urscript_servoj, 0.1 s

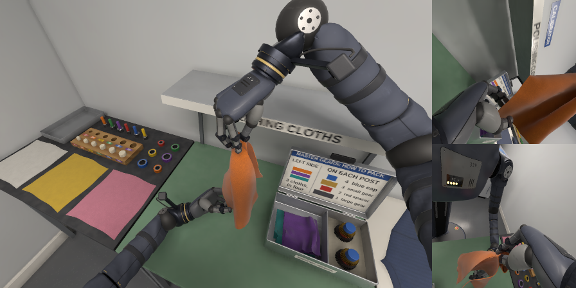R joints 83 28 -53 101 115 -95 -35, 410 -41 462, 0 0 -100, -43 90 0, 0, tips 14 39 125, 25 48 125, 6 50 126, -11 43 56, -22 42 51. L joints 12 15 -34 76 137 -57 -13, 432 -45 195, -44 -83 34, -88 47 0, 27, tips 15 -26 125, 24 -68 125, 6 -68 125, -10 -40 66, -21 -39 59. Torso joints 804. Head 0 43. Camera 133 0 721, 73 0 -68, 0 -100 0
servoj([1.4537, 0.4871, -0.9218, 1.7682, 2.0126, -1.6645, -0.6132]) # right
rq_move(255) # right
set_thumb([0.014, 0.039, 0.125]) # right
set_index([0.025, 0.048, 0.125]) # right
set_middle([0.006, 0.050, 0.126]) # right
set_ring([-0.011, 0.043, 0.056]) # right
set_little([-0.022, 0.042, 0.051]) # right
servoj([0.2143, 0.2588, -0.5999, 1.3266, 2.3927, -0.9942, -0.2277]) # left
rq_move(184) # left
set_thumb([0.015, -0.026, 0.125]) # left
set_index([0.024, -0.068, 0.125]) # left
set_middle([0.006, -0.068, 0.125]) # left
set_ring([-0.010, -0.040, 0.066]) # left
set_little([-0.021, -0.039, 0.059]) # left
set_torso([0.804])
set_head([0.0001, 0.7498])

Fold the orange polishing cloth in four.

set_thumb([0.018, 0.070, 0.111]) # right
set_index([0.019, 0.034, 0.118]) # right
set_middle([0.005, 0.034, 0.117]) # right
set_ring([-0.011, 0.043, 0.055]) # right
set_little([-0.022, 0.041, 0.051]) # right
rq_move(205) # left
set_thumb([0.015, -0.031, 0.125]) # left
set_index([0.024, -0.065, 0.125]) # left
set_middle([0.006, -0.063, 0.125]) # left
set_ring([-0.010, -0.041, 0.066]) # left
